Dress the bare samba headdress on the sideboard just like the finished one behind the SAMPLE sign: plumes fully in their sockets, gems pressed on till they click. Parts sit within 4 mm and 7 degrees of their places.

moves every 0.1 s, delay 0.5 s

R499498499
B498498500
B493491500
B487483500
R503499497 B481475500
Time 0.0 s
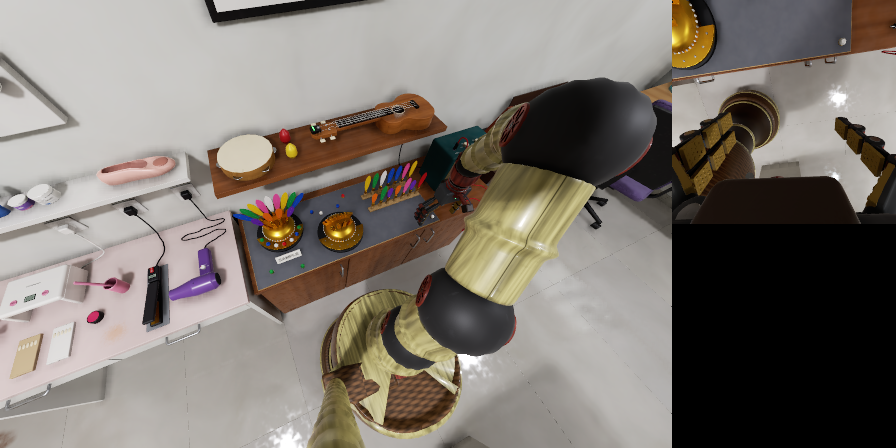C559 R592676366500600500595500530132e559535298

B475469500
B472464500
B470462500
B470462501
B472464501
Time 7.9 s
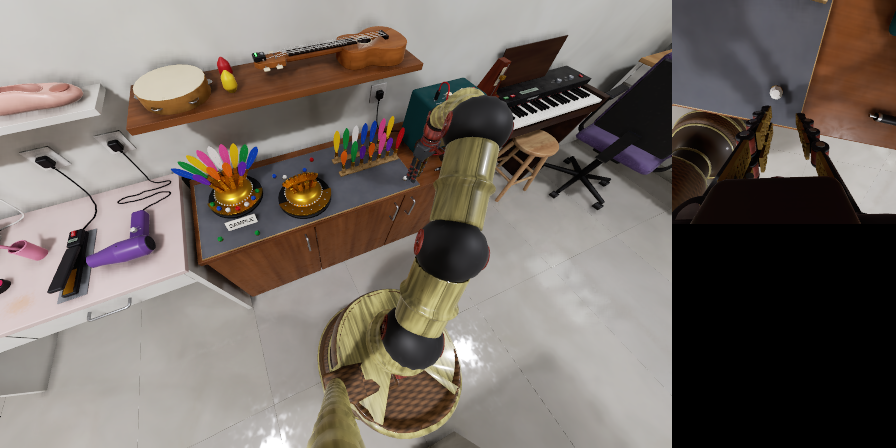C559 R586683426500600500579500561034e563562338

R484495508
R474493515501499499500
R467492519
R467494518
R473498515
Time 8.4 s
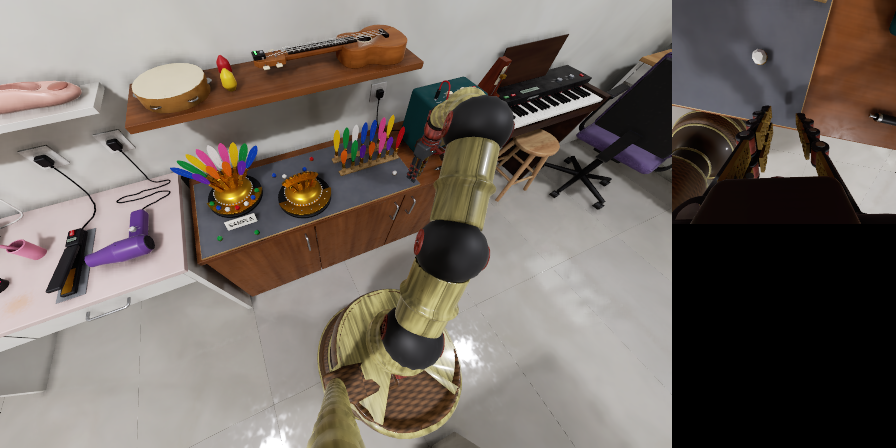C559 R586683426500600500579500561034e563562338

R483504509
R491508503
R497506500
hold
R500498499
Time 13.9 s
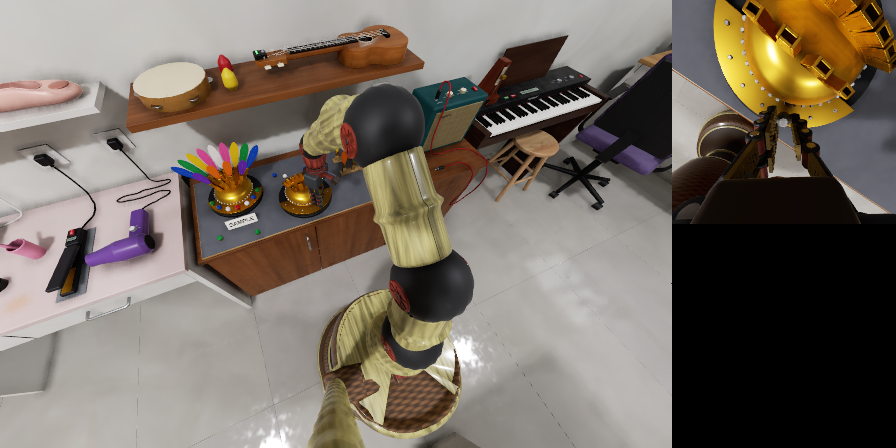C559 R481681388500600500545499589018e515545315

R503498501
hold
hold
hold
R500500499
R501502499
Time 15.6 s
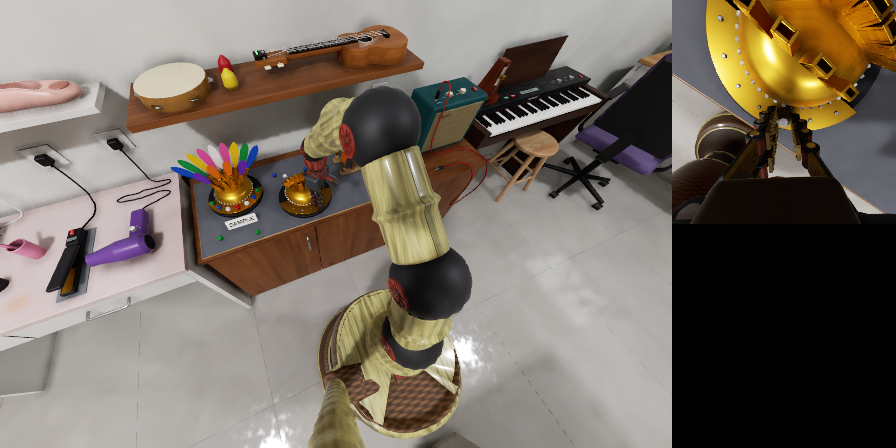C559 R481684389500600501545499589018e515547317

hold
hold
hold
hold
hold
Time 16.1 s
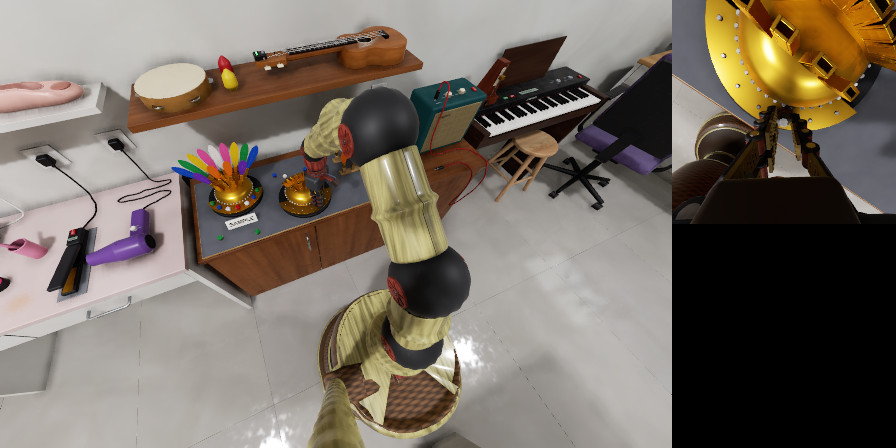C559 R480684390500600501545499589018e514548319

R501499499500500500510
R501499499500500500507
hold
hold
hold
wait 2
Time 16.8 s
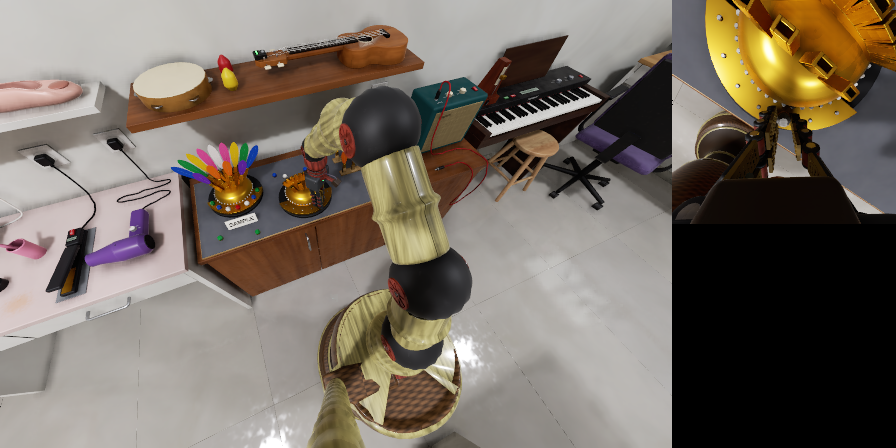C559 R481684389500600501545499589018e515547317

hold
hold
R501491499
R500484500500500500503
R498475502500501501500
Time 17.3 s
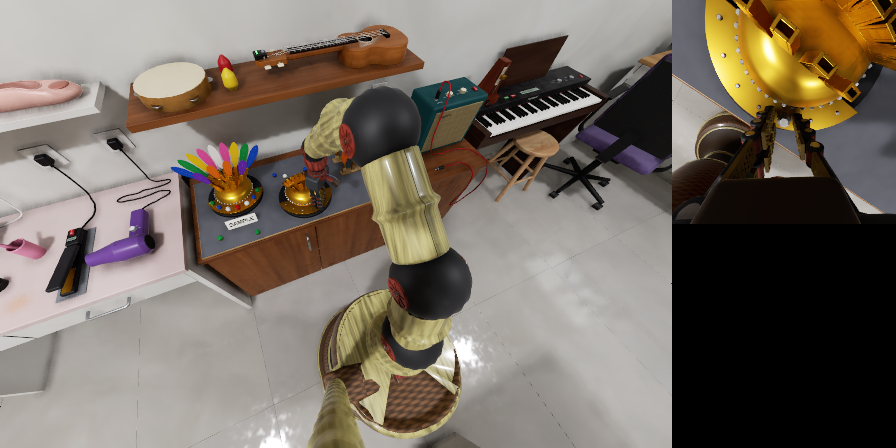C559 R481684389500600501545499589025e515547316

R496469505501502501500
R489464512503504501500
R481462519504506502500
R474466526504508503500
R469474530505508504500
R466483532505508504500
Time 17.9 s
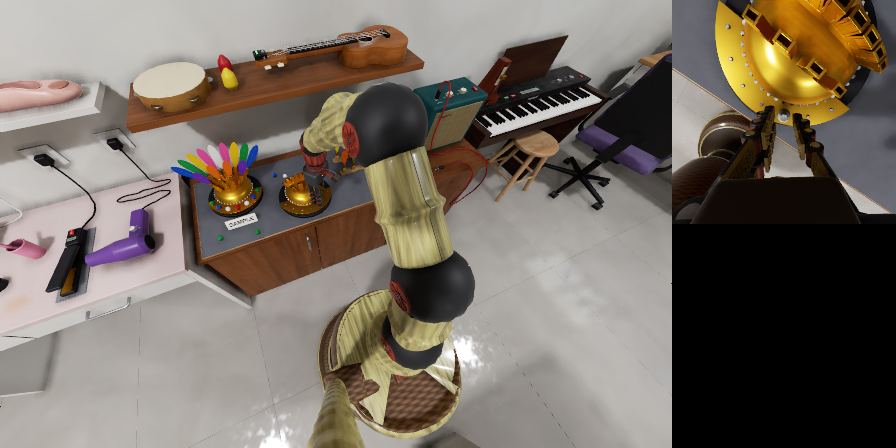C559 R480675390499600501547499588025e516543313

R464489533505509504500
R464498533506509504500
R465506532506508504500
R470517527505508504500
R476527521505507504500
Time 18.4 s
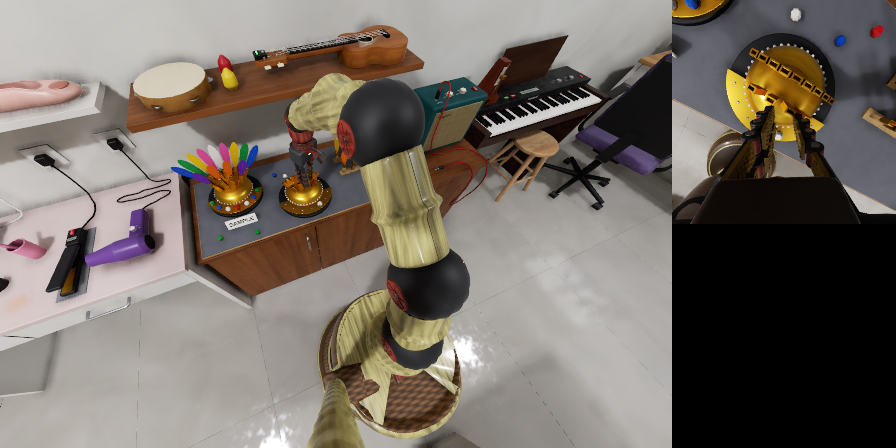C559 R467661402496600509557495582027e514543313

R481535518504507504500
R484537517503507503500
R485532519500507501500
R486523520498506500500
R490514516498504500500
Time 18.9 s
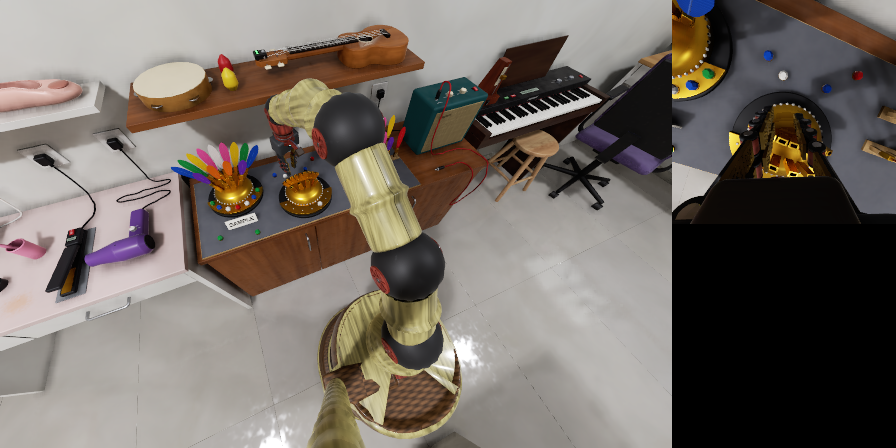C559 R449664418492598518570493571028e505552322

R494508510498503500500
R498502505
hold
hold
hold
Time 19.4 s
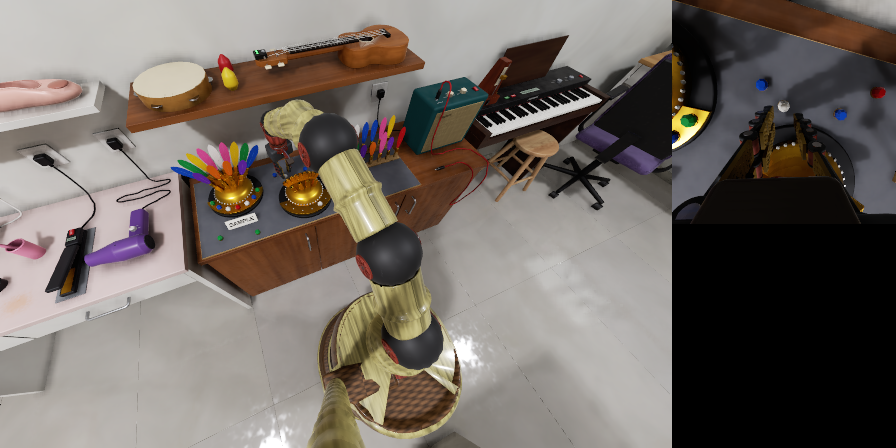C559 R440681428492598518578494562028e497567333

R500504500
R500510501
R500514500
R501511500
R501505499
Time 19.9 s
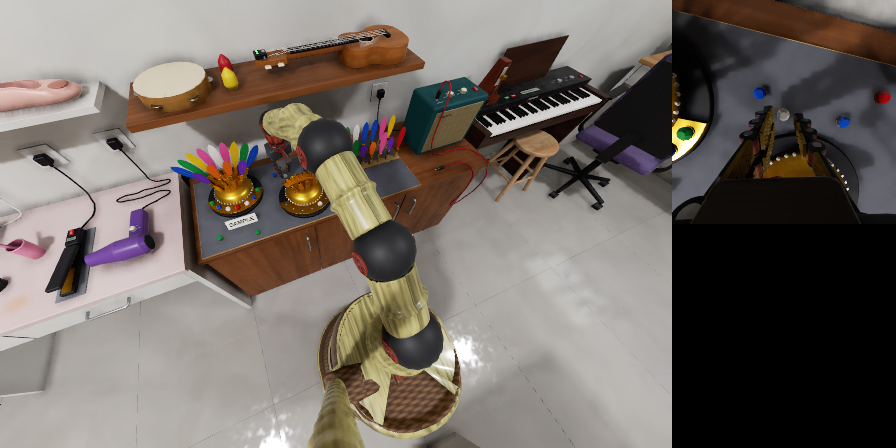C559 R439682430493598517579495561028e495572336

hold
hold
R501498499501500500472
hold
hold
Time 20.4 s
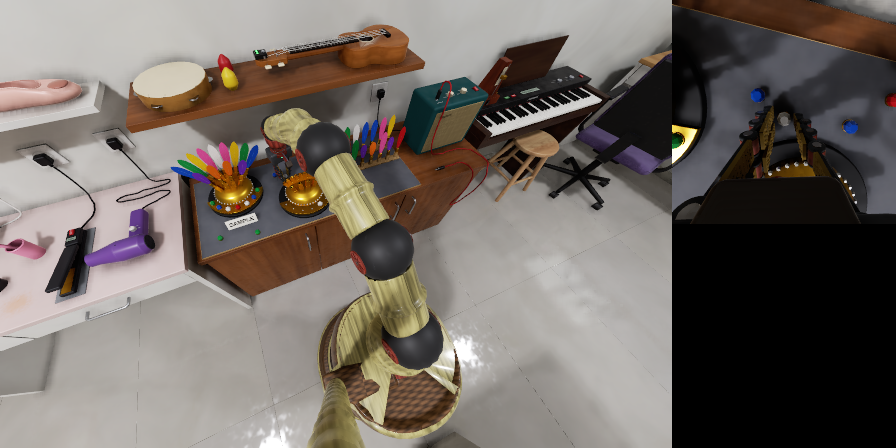C559 R438688431493598517579495561028e494575338

hold
hold
hold
hold
hold
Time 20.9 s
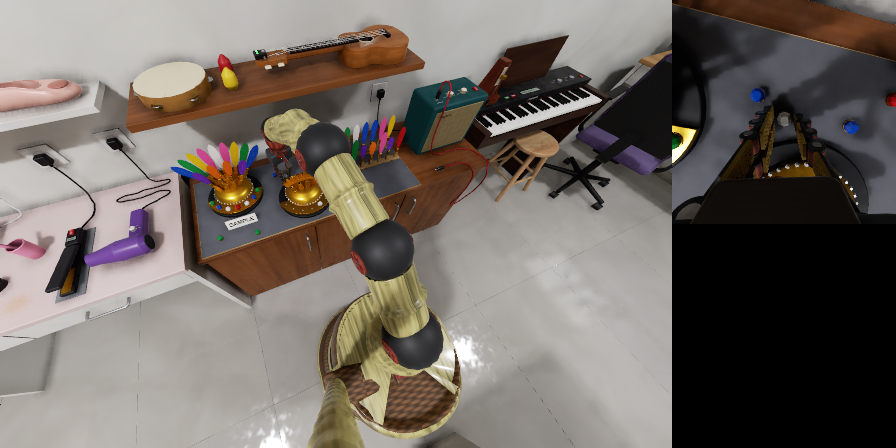C559 R438689431493598518579494561027e494575338

hold
hold
R501491498
R501484495500500501500
R500477485501500501500
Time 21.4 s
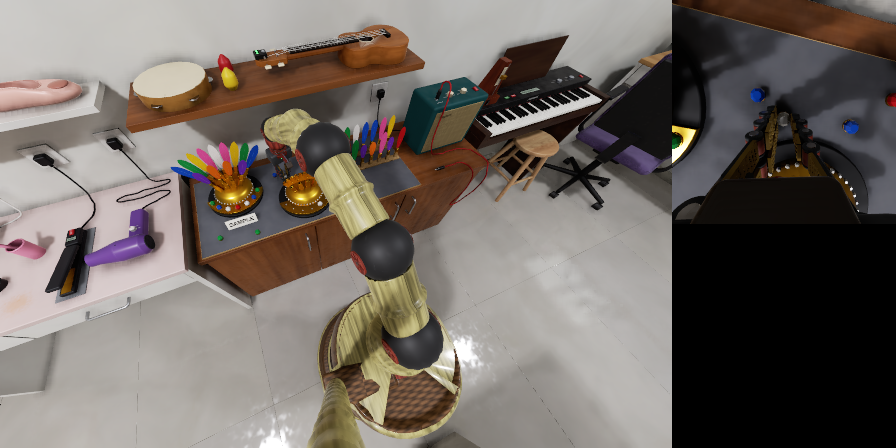C559 R438688431493598518579494561018e494574338

R500474474502501501500
R500468466502502501500
R502464462500503501500
R506465460499503500500
R510469459
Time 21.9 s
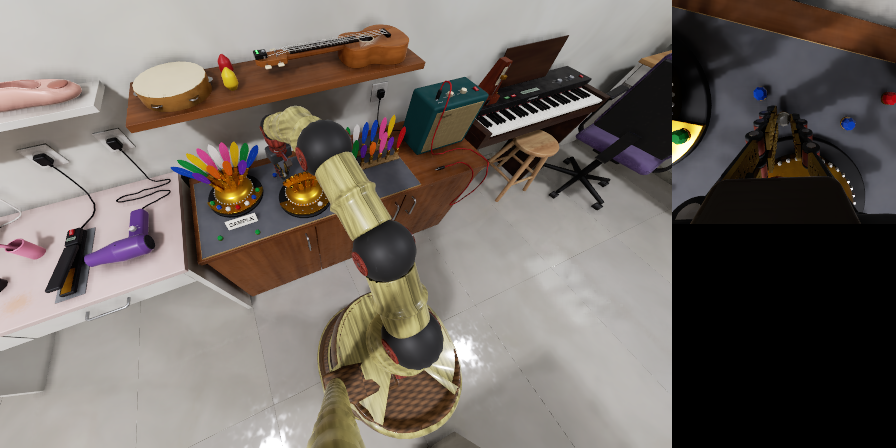C559 R438684428492598519579495561018e495570334

R517477456498503499500
R523485455497503499500
R529496457497503499500
R533506460497503499500
R536515465498503499500
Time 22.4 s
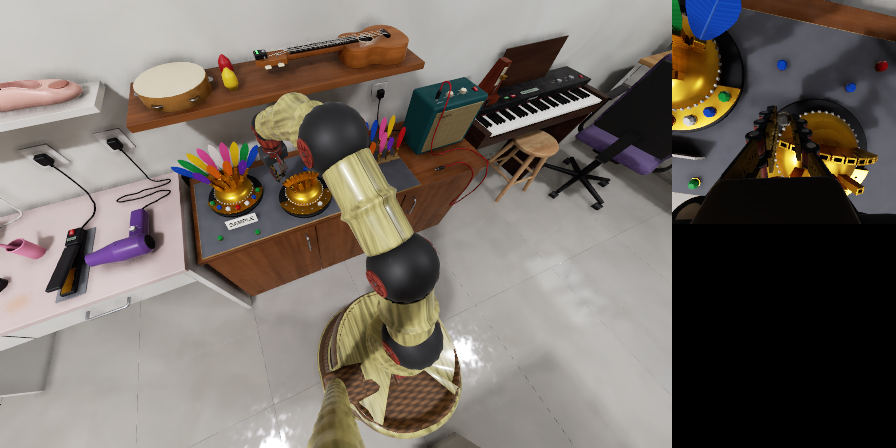C559 R439668411491597522581494558018e499555321

R536521471498503499500
R529525479
R520526487499502500500
R511523493
R504516497
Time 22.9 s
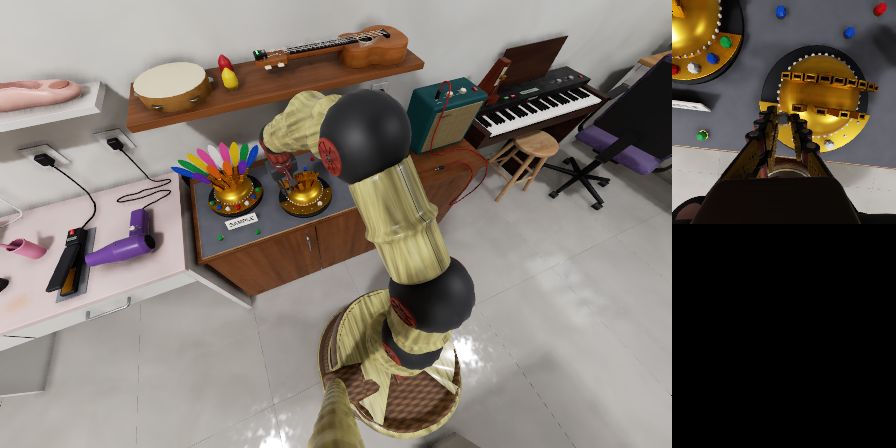C559 R453666389493598519584495554018e508542305

R501507499
hold
hold
hold
hold
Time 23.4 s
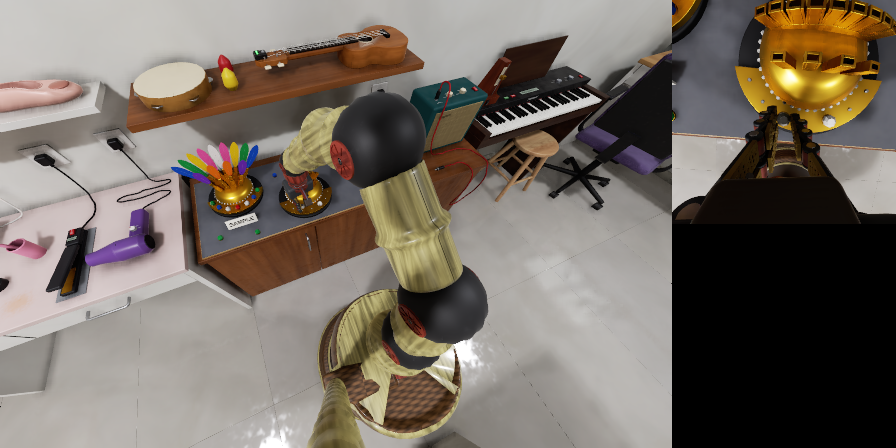C559 R464679381494598518586496551018e512541303

R500499499
R500501499
R500503499
R501504499
R501504499
R501504499
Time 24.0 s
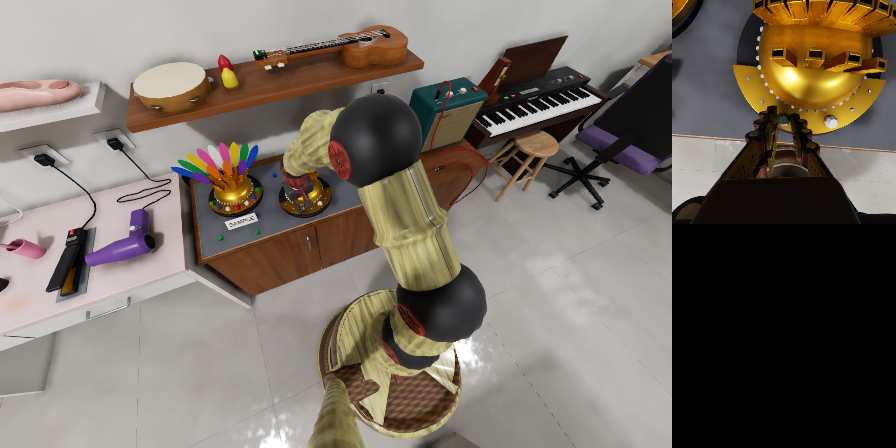C559 R464681381494598518586496551018e511542304

R501504499
R501506499
R501508499
R501510499
R501512499
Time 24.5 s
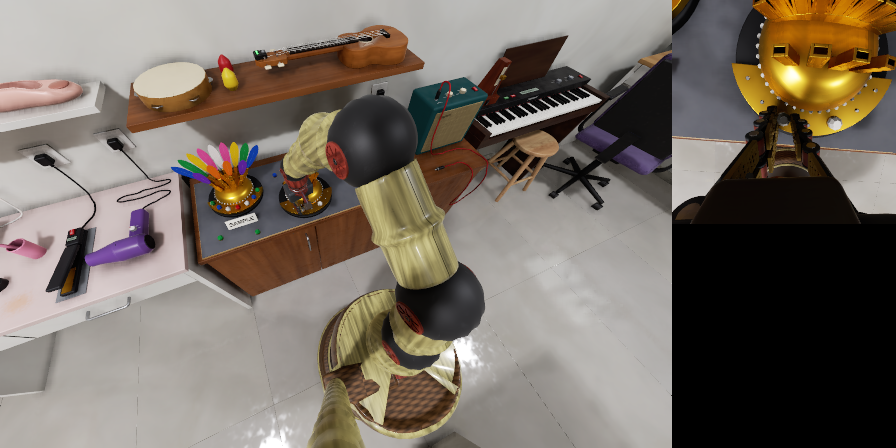C559 R464683381494598518586496551018e511543305

R501514499
R501499500500500500500
hold
hold
R501499499500500500500
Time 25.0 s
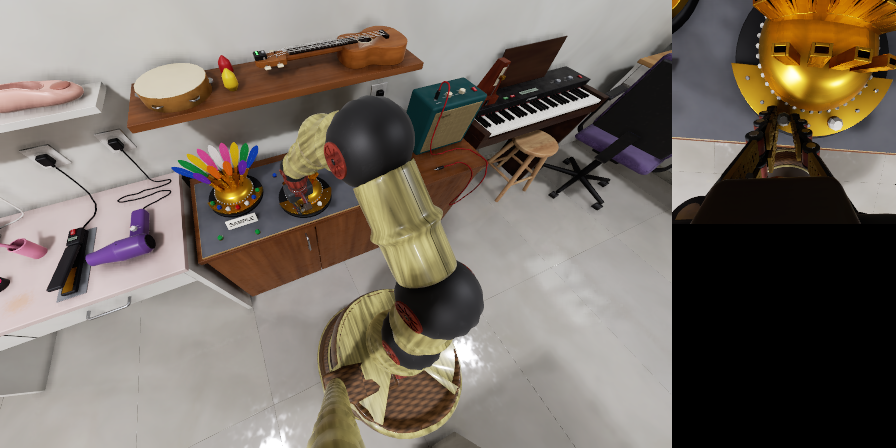C559 R463683382494598519586495551018e509544307

hold
hold
R501498499
hold
hold
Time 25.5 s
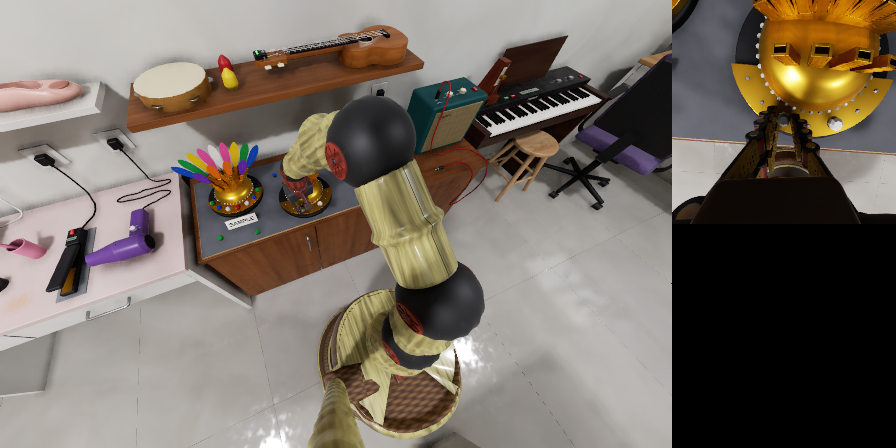C559 R463683381495598519586495551018e510543306

hold
R501498499500500500510
R501498499500500500507
R502498499
hold
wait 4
